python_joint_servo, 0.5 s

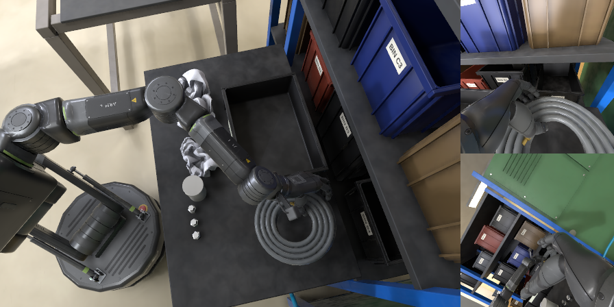R joints 43 48 -25 128 -98 25 -95, 447 -64 372, -10 98 15, 99 10 3, 96, tips 15 -12 123, 21 106 124, 4 106 125, -13 107 122, -28 104 102. L joints 97 50 -98 65 44 -57 113, 720 481 149, 51 -9 -85, -33 -94 -10, 61, tips 13 -11 125, 21 -86 125, 4 -88 125, -13 -84 121, -27 -82 109. Torso joints 200. Camera 645 242 968, -23 27 -93, 84 55 -5
right.servo_j([0.749, 0.846, -0.444, 2.231, -1.710, 0.429, -1.664])
right.gripper.move(0.096)
right.move_thumb(0.015, -0.012, 0.123)
right.move_index(0.021, 0.106, 0.124)
right.move_middle(0.004, 0.106, 0.125)
right.move_ring(-0.013, 0.107, 0.122)
right.move_little(-0.028, 0.104, 0.102)
left.servo_j([1.697, 0.869, -1.705, 1.128, 0.769, -1.000, 1.972])
left.gripper.move(0.061)
left.move_thumb(0.013, -0.011, 0.125)
left.move_index(0.021, -0.086, 0.125)
left.move_middle(0.004, -0.088, 0.125)
left.move_ring(-0.013, -0.084, 0.121)
left.move_little(-0.027, -0.082, 0.109)
torso.move(0.200)

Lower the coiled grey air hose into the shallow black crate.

right.servo_j([0.749, 0.846, -0.445, 2.230, -1.708, 0.428, -1.667])
left.servo_j([1.770, 1.144, -1.698, 1.366, 0.767, -1.120, 1.997])
left.gripper.move(0.046)
left.move_thumb(0.022, -0.062, 0.106)
left.move_index(0.020, -0.057, 0.121)
left.move_middle(0.004, -0.072, 0.123)
left.move_ring(-0.013, -0.077, 0.121)
